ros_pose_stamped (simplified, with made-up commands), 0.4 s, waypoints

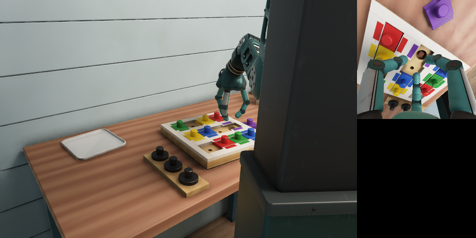R 479 6 78, 0 1 -100, -86 -51 0, 42, tips 0 -30 152, 25 15 152, -25 14 152. Base. Camera -386 212 411, 93 -3 -37, -4 -100 0
pose: {position: {x: 0.4790, y: 0.0060, z: 0.0779}, orientation: {x: -0.868, y: 0.497, z: 0.003, w: 0.002}}
gripper: {position: 0.0419}
thumb: {thumb_x: 0.0000, thumb_y: -0.0298, thumb_z: 0.1519}
index: {index_x: 0.0251, index_y: 0.0145, index_z: 0.1521}
middle: {middle_x: -0.0250, middle_y: 0.0144, middle_z: 0.1519}
base: {forward: 0.0000, left: 0.0000, turn_left: 0.000}

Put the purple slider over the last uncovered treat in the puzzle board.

pose: {position: {x: 0.5391, y: -0.0854, z: 0.0535}, orientation: {x: -0.870, y: 0.494, z: -0.002, w: 0.001}}
gripper: {position: 0.0427}
thumb: {thumb_x: 0.0000, thumb_y: -0.0301, thumb_z: 0.1519}
index: {index_x: 0.0256, index_y: 0.0146, index_z: 0.1521}
middle: {middle_x: -0.0255, middle_y: 0.0145, middle_z: 0.1519}
base: {forward: 0.0002, left: 0.0000, turn_left: 0.000}
